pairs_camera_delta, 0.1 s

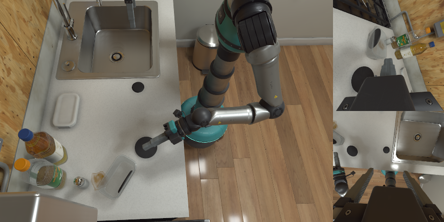R -110 -315 774, -2 43 90, -4 -90 43, 80. L -74 131 874, -86 47 20, -47 -57 -68, 0. Camera 984, 2 -43 -90

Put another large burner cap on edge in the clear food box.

R: position x=+0 y=+0 z=+0 | L: position x=-6 y=+1 z=+36 rotation rx=+7.4 ry=+1.7 rz=-1.7
